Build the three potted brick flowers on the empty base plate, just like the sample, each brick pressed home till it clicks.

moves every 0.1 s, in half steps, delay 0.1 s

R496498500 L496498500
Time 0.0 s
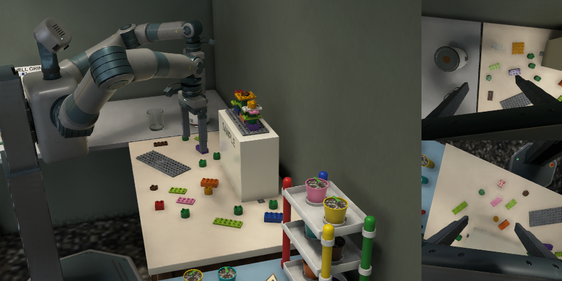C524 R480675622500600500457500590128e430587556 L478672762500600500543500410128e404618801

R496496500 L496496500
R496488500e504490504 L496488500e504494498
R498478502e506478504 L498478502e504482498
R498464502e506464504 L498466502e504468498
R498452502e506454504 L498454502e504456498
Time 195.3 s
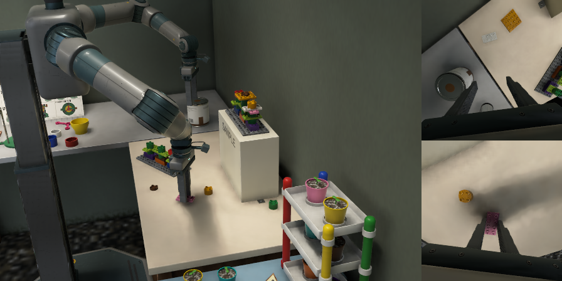C524 R468728623500600500469500405031e458617550 L473691774500600500477500403080e412592825

R427444570500512500500
R413458591500516500500e542532564
R407466602500518500500
R408472608498518500500
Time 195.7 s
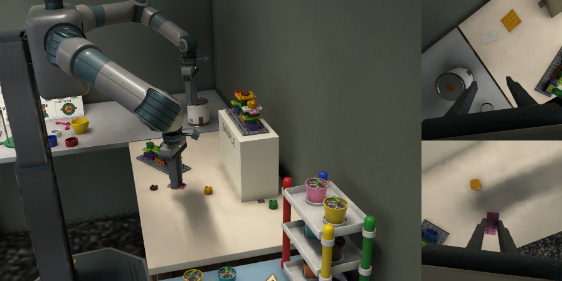C524 R459719632500600500464501407031e460618554 L472691774500600500477500403080e412592825

R409474612500520500500
R416476617500520500500
R420476620500520500500
R429476625500520502500
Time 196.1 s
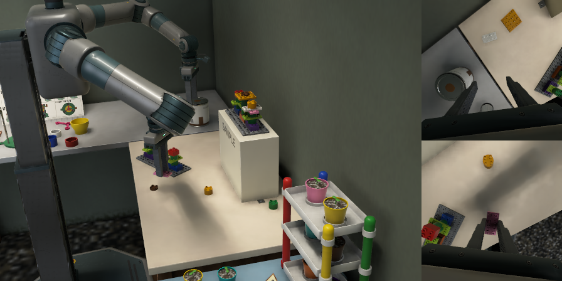C524 R445715649501600500454500411031e468628570 L472691774500600500477500403080e412592825

R434476630500522502500
R443476632500522500500
R449478635502522500500
R458478638502520500500e509536663
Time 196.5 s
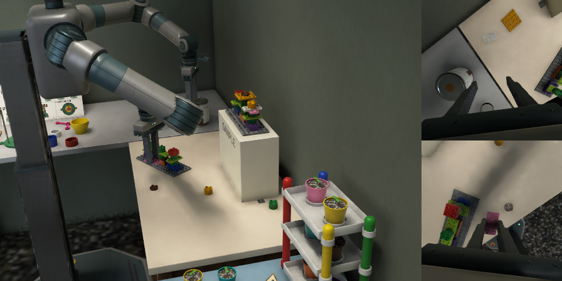C524 R435712669500600500444500417031e474639595 L472691774500600500477500403080e412592825

R467480640502520500500
R475480641502520500500
R481482642502518500500
R484488637502518500500
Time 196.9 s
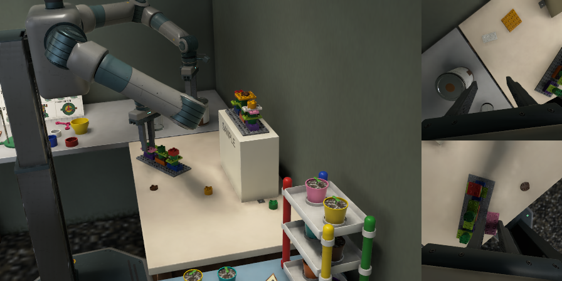C524 R429709691500600500435500424031e474644620 L472691774500600500477500403080e412592825

R489498628502516500500
R491510597502512500500
R495520564502508500500
R497518531
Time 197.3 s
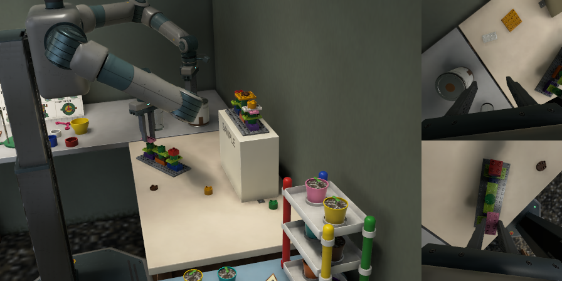C524 R427708712500600500429500430031e471646640 L472691774500600500477500403080e412592825

R498512513500502500500
hold
hold
hold
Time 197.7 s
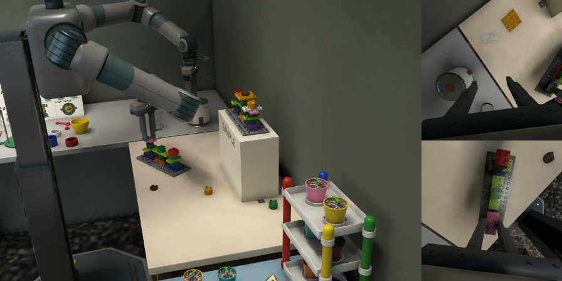C524 R427711716500600500427500431031e470647643 L472691774500600500477500403080e412592825

hold
hold
hold
R499498494
hold
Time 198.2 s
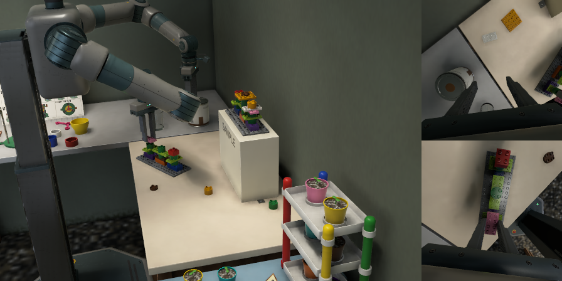C524 R427711716500600500427500431031e470647643 L472691774500600500477500403080e412592825

R499498494
hold
R499498496
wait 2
R500506498
R502514498
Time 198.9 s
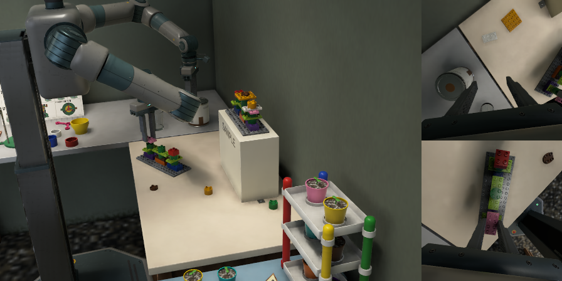C524 R427711715500600500427500431031e470647643 L472691774500600500477500403080e412592825

R502518498
R500514498
R500508498
hold
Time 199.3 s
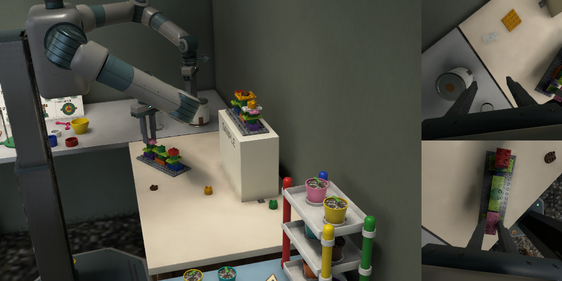C524 R427713715500600500427500431031e469648642 L472691774500600500477500403080e412592825

hold
R498500498
R497502496
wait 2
R497506496
R497514496
R497522496
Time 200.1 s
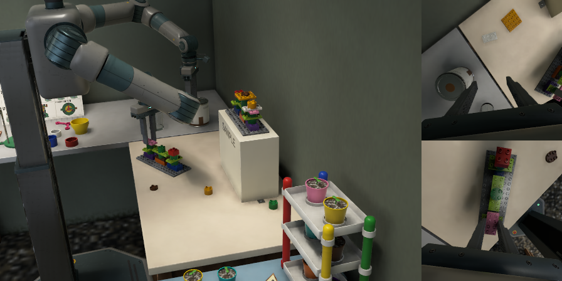C524 R427713716500600500427500431031e469649642 L472691774500600500477500403080e412592825

R497524496
hold
R497516496500500500500
R497508496
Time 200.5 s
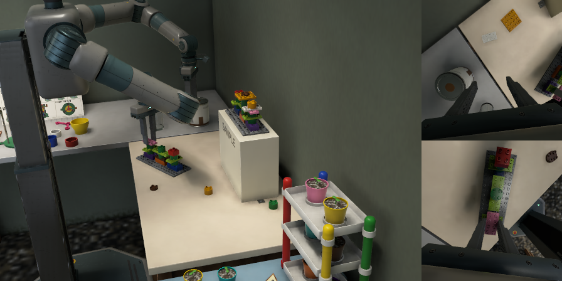C524 R427713716500600500427500431031e469649642 L472691774500600500477500403080e412592825

hold
hold
hold
R497498496
R497492496
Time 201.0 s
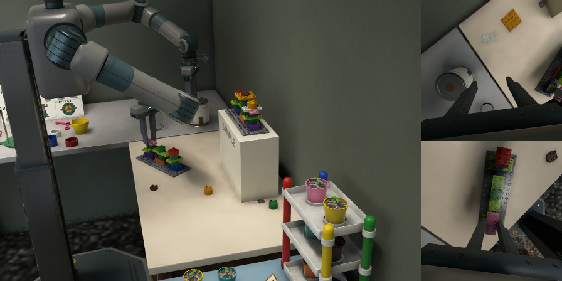C524 R427713716500600500427500431031e469649642 L472691774500600500477500403080e412592825

R497490496
hold
hold
hold
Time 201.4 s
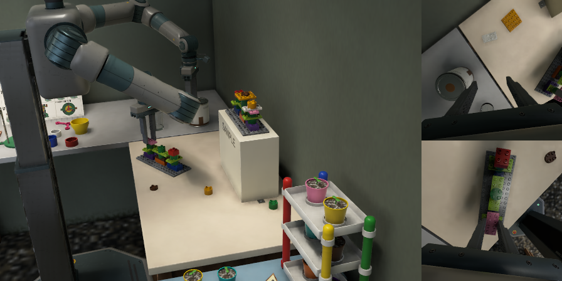C524 R427713715500600500427500431031e469648642 L472691774500600500477500403080e412592825

hold
R500498498
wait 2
R498500498
R498504498
R498506500
R500506500
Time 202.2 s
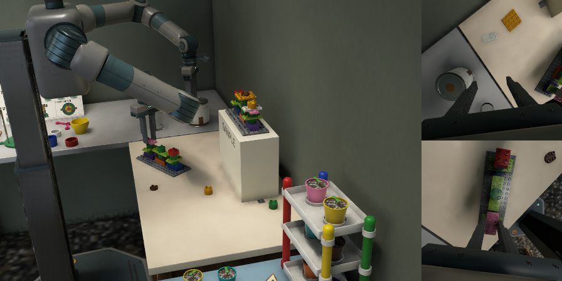C524 R427713715500600500427500431031e469648642 L472691774500600500477500403080e412592825

hold
hold
R497500496
hold
R497500496
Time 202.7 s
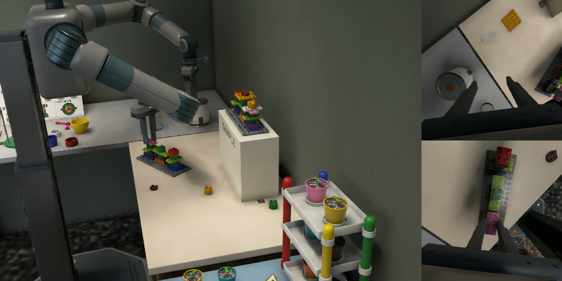C524 R427713716500600500427500431031e469649642 L472691774500600500477500403080e412592825

R499502496
R500504498
R500512498
R500520498
R500520498
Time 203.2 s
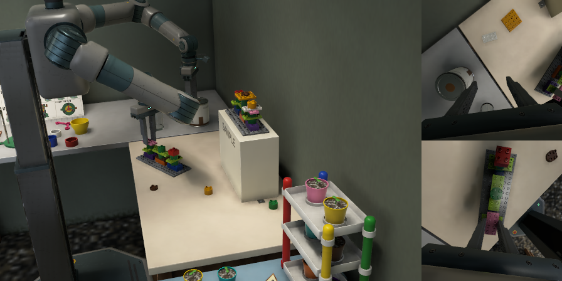C524 R427714716500600500427500432031e469649642 L472691774500600500477500403080e412592825

hold
R500506498
R500500498
R500498498
hold
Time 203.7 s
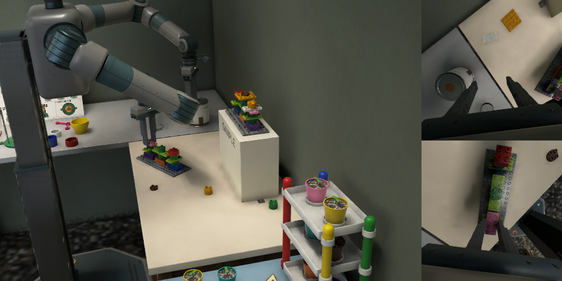C524 R427715716500600500427500432031e469649642 L472691774500600500477500403080e412592825

hold
R499498496500500500517
R497496496500498500500
hold
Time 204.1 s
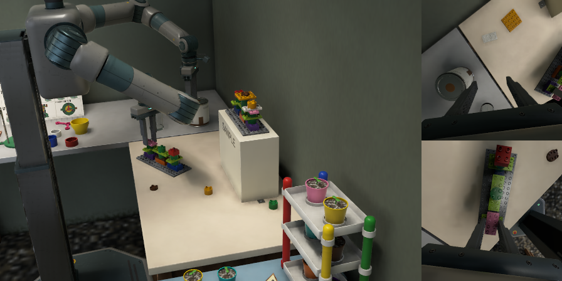C524 R427715716500600500427500432047e469649642 L472691774500600500477500403080e412592825

R498492498500500500500
R500482498
R501468496
R511452480500502500500
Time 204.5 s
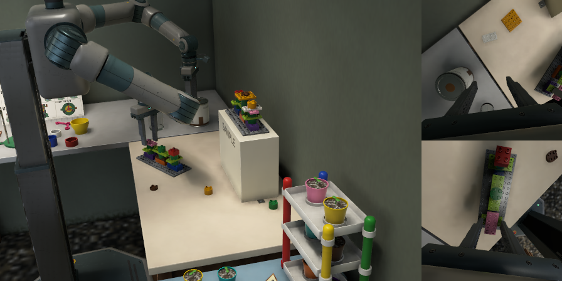C524 R427714715500600500427500431048e469649642 L472691774500600500477500403080e412592825

R521444460500504500500
R542450427500508500500
R557462402502512500500
R570476382502516500500
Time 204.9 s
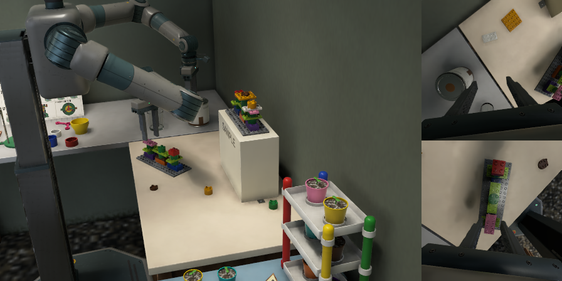C524 R430706711500600500426500433048e473645638 L472691774500600500477500403080e412592825

R574486373500518500500
R576494370500520500500
R576498370500520502500
R576500368500520502500
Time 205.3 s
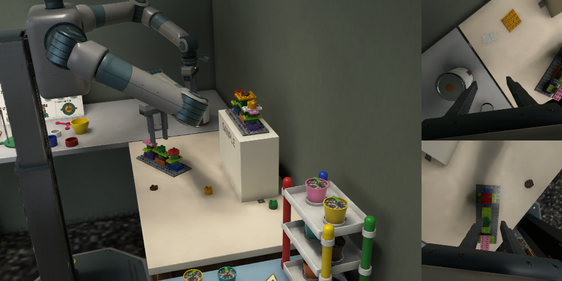C524 R442703692500600501420500440048e476640615 L472691774500600500477500403080e412592825

R576500368500522500500
R576502368500522500500
R576504368500522500500
R578506370500522500500
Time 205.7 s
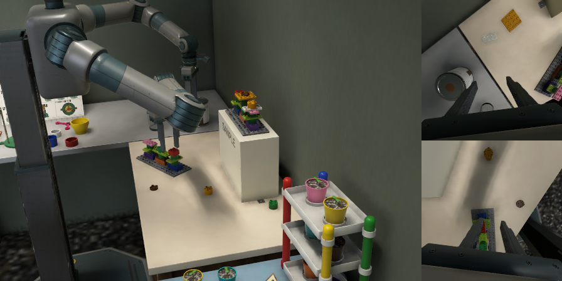C524 R454703672499600501414500449048e474635589 L472691774500600500477500403080e412592825

R578506370502522500500
R578506370502522500500
R576506370502524500500
R576506372500524500500e445446398
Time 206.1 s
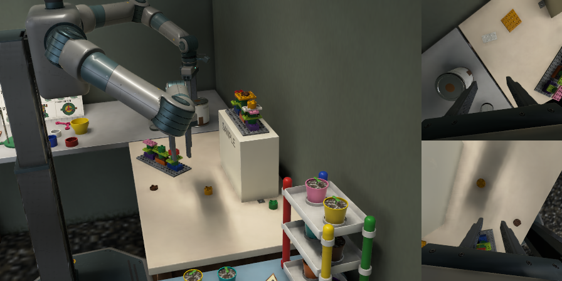C524 R466705652499600502408500460048e466627566 L472691774500600500477500403080e412592825

R578508372500524500500
R578508372500524500500
R580508372502524500500
R581510374502524500500
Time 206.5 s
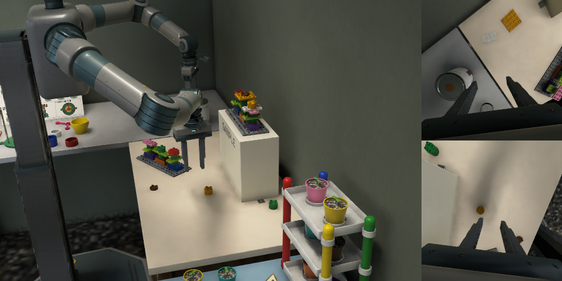C524 R479706632499600503404500472048e457619551 L472691774500600500477500403080e412592825

R583510375502522498500
R588510380500522498500
R595512387500522498500
R608512403500522500500
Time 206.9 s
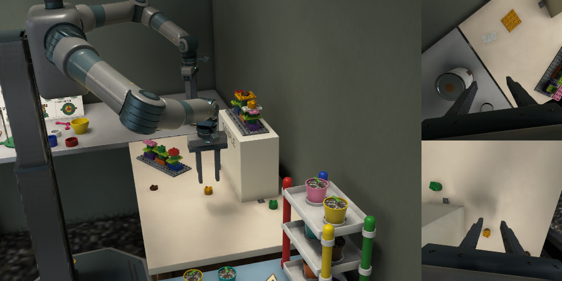C524 R492708612499600504401500484048e449613541 L472691774500600500477500403080e412592825

R620514419500522500500e524502520
R631516450500522498500e547514544
R638518477500520498500e563524566
R640520509500520498500e577534588
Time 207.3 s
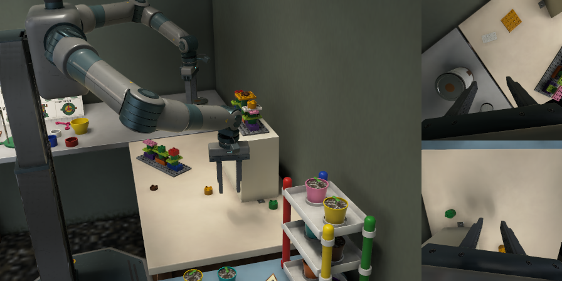C524 R510711598499600505400499496048e451613543 L472691774500600500477500403080e412592825

R640524532500518498500e584538607
R631534549500518498500
R616542554500516498500
R584546548500514498500
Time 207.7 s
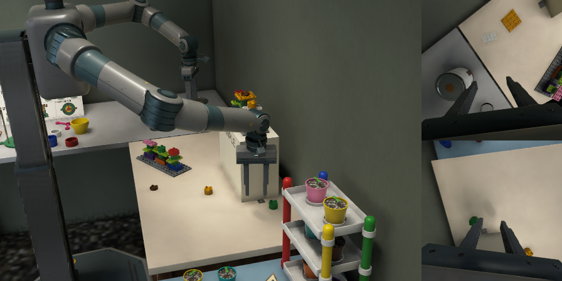C524 R532715601499600505400499506048e463618557 L473691774500600500477500403080e412592825

R553542533
R524530518499506496500
hold
hold
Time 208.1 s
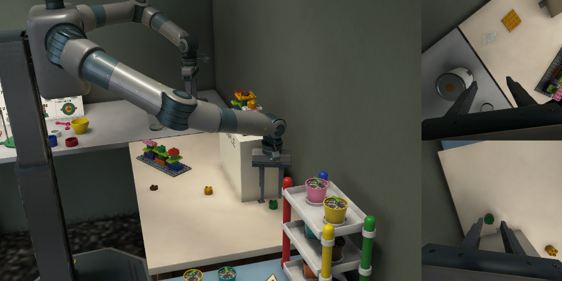C524 R543722606500600506401499513048e470624570 L473691774500600500477500403080e412592825

hold
hold
hold
hold
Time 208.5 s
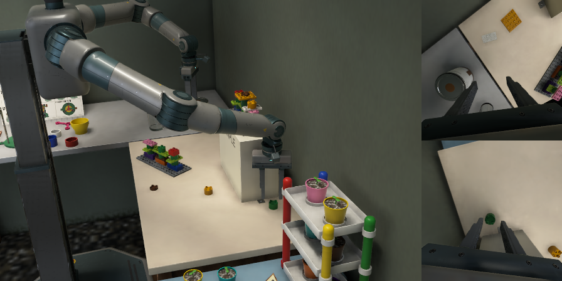C524 R544723607501600505401500513048e470625570 L472691774500600500477500403080e412592825

R496498503
R497498505
hold
hold
R496496503
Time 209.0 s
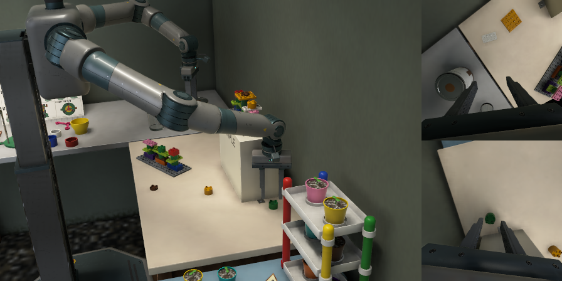C524 R544723607501600505401500513048e470625571 L472691774500600500477500403080e412592825

hold
hold
hold
R501514496494500501500
R505532493490500502500
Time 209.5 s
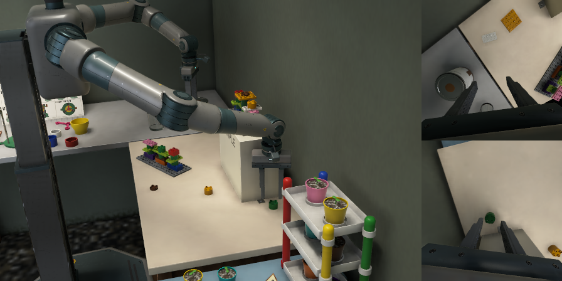C524 R544723607501600505401500513048e470625571 L472691774500600500477500403080e412592825

R507546495490500502500
R505546495
R502534498
R498520498498502498492
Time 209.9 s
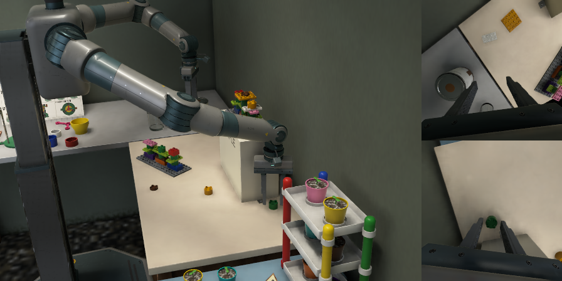C524 R545730607500600501401500513048e471628576 L473691774500600500477500403080e412592825

R498508500498500498500
R498502500498500498460
hold
R498498500500500500500
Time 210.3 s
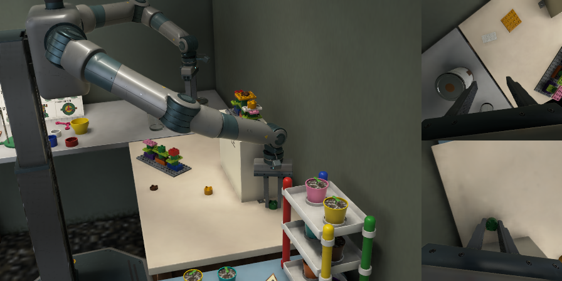C524 R545731606500600500401500513030e472629578 L472691774500600500477500403080e412592825

hold
R498496500
R496484501
R496466499
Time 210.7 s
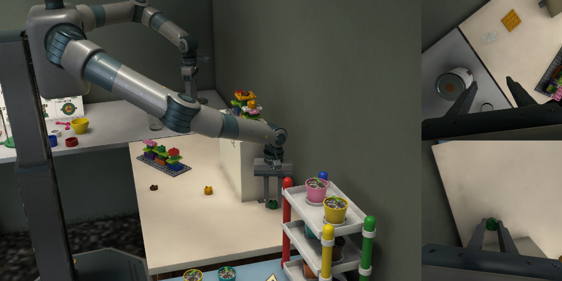C524 R545731606500600500401500513030e472629578 L473691774500600500477500403080e412592825

R489436496
R475412488e493450448
R448408473
R417420458
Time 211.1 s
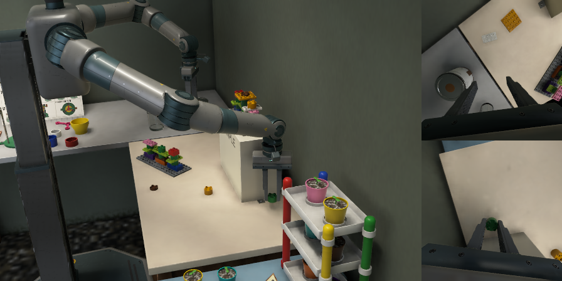C524 R543722606501600500401501513030e471625573 L473691774500600500477500403080e412592825

R389438451
R371454452
R360464467
R353470488
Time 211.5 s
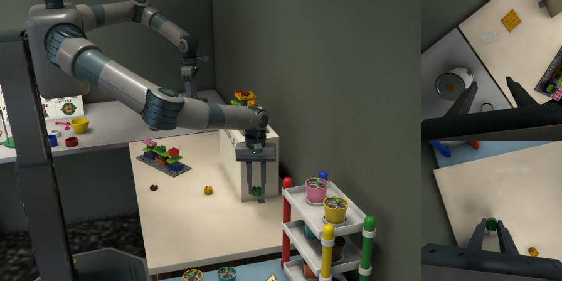C524 R527713598501600500401501514030e462617555 L472691774500600500477500403080e412592825

R355472516
R359476542e460480457
R370478568500498502500
R382480588500494502500
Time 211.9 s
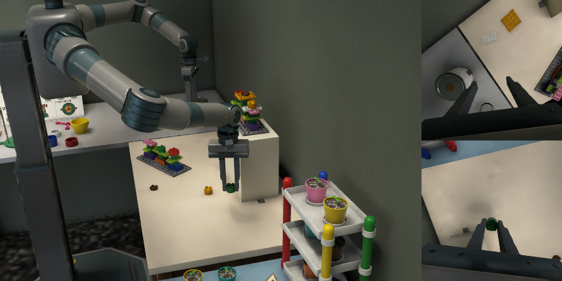C524 R506708601501600500401501514030e451613543 L472691774500600500477500403080e412592825

R395482606500486502500
R405484617500480502500
R413484624500474502500
R417486627500470502500
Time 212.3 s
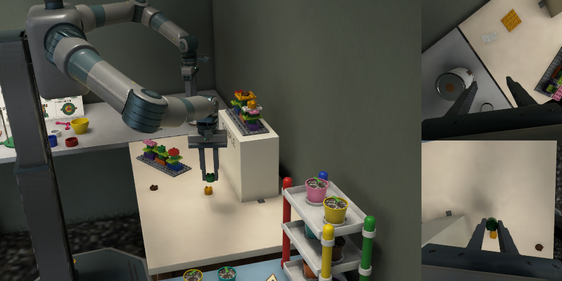C524 R490706617501600500400501506030e451614543 L472691774500600500477500403080e412592825

R422486628500466502500e560534574
R422486630500464502500e564534586
R424486630500462500500
R424486630500462500500
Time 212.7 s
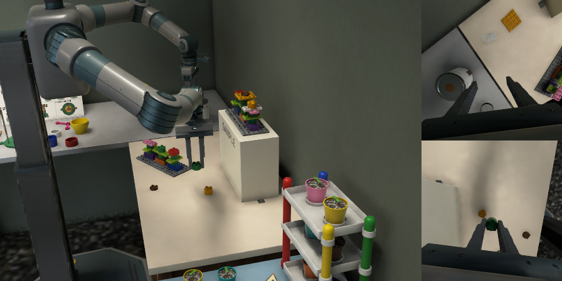C524 R478704637500600500401500488030e459619553 L473691774500600500477500403080e412592825

R424488630500462500500
R424490630502462500500
R424490630502462502500
R424492630502462502500
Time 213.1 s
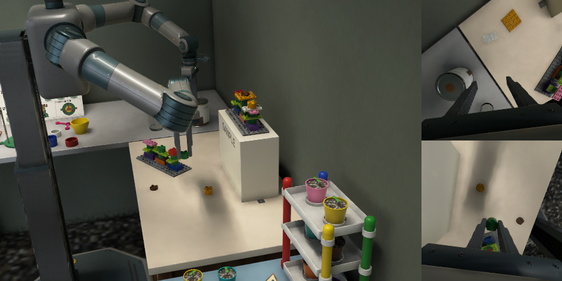C524 R466702657500600500405500468030e469626570 L472691774500600500477500403080e412592825

R424494630500464500500e547534648
R424496630500464500500
R424498628500464500500
R426502627500466500500
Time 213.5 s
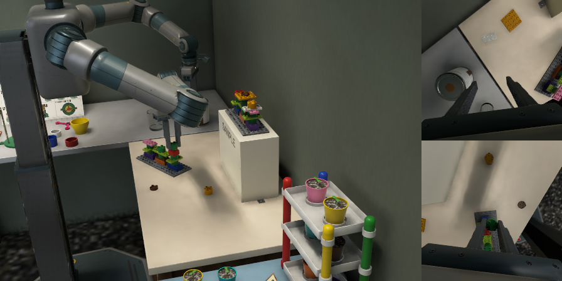C524 R455702677500600500413500450030e477632593 L472691774500600500477500403080e412592825

R427512623502468500500
R433524612502472500500
R448532585502478500500
R465536553500484500500
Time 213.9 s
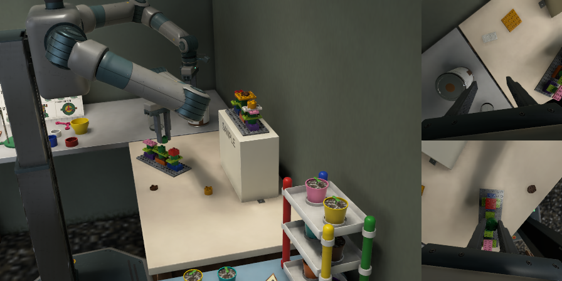C524 R444704696500600500423500436030e479637617 L472691774500600500477500403080e412592825

R482528526
hold
hold
hold
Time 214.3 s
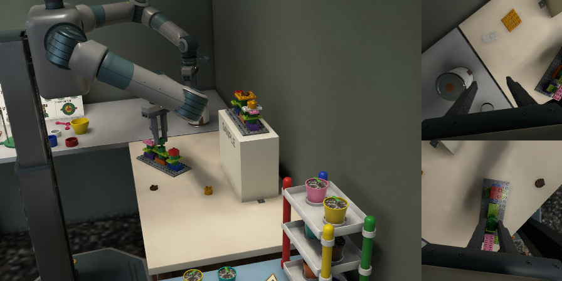C524 R441708702500600499427500432030e477640625 L472691774500600500477500403080e412592825

hold
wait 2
R499498494
hold
hold
